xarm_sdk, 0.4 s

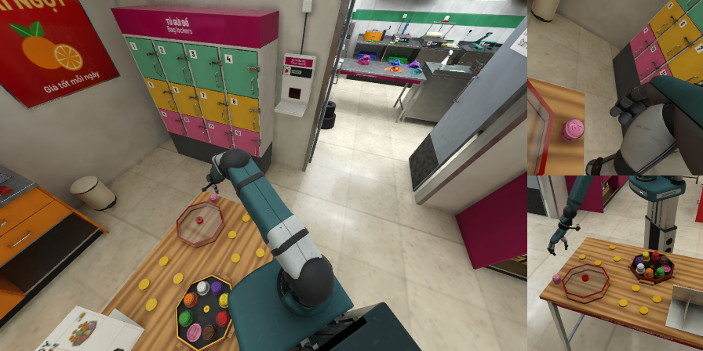R 727 134 210, 0 0 -100, 98 18 0, 63, tips 15 8 124, 21 85 125, 4 86 125. Base. Head -25 48. Camera 12 140 1038, 61 -28 -74, -42 -91 0
arm.set_servo_cartesian([727.4, 134.3, 210.1, 179.9, 0.0, 100.1])
arm.set_gripper_position(556)
arm.move_thumb(15.0, 7.8, 124.3)
arm.move_index(21.1, 85.5, 125.5)
arm.move_middle(3.6, 85.8, 125.4)
base.move(0.0, 0.0, 0.0)
head.move(-24.8, 47.8)

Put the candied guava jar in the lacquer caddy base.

arm.set_servo_cartesian([727.3, 133.7, 170.4, 179.9, 0.0, 100.1])
arm.set_gripper_position(562)
arm.move_thumb(15.1, 7.6, 124.2)
arm.move_middle(3.6, 85.9, 125.5)
base.move(0.1, 0.0, 0.0)
